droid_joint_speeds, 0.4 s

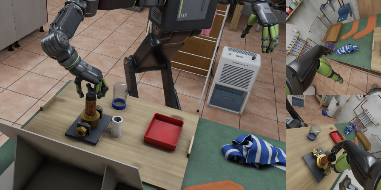R joints 101 75 -114 46 137 -92 -107, 398 -581 166, 1 1 -100, 26 96 1, 42, tips 14 18 124, 23 76 125, 6 76 125, -10 41 65, -21 39 59. L joints 100 13 -70 93 64 -103 72, 505 -12 363, 0 0 -100, -100 0 0, 96, tips 15 12 123, 21 -106 124, 4 -106 125, -13 -107 122, -28 -104 102. Torso joints 429. Base. Camera 1204 -846 777, -71 41 -57, 42 90 12

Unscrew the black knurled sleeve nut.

[0.14, 0.44, 0.10, 0.67, -0.23, 0.65, 1.03, 0.56, 0.000, 0.000, 0.000, 0.000, 0.000, 0.000, 0.000, 0.000, 0.000, 0.000, 0.000, 0.000, 0.000, 0.000, 0.000, 0.00, 0.00, 0.00, 0.00, 0.00, 0.00, 0.00, 0.00, 0.000, 0.000, 0.000, 0.000, 0.000, 0.000, 0.000, 0.000, 0.000, 0.000, 0.000, 0.000, 0.000, 0.000, 0.000, 0.000, 0.000, 0.000, 0.000]
